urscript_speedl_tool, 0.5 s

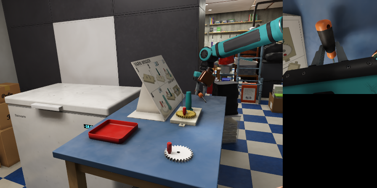R 327 303 1116, -19 98 1, 98 19 -4, 31. Camera 347, -1 25 97, 100 5 0

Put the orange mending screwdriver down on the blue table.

speedl(in_tool([0.010, 0.030, 0.034, 0.01, 0.01, 0.08]), a=5)
rq_move(255)
